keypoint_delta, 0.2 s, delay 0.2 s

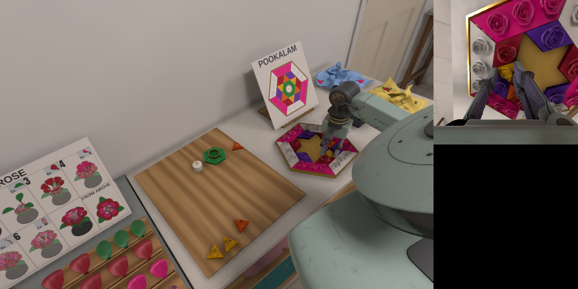R 341 728 684, 0 100 0, -79 0 61, 31. Base. Camera 761, -8 68 72, 99 12 0

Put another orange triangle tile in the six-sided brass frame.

R500482500
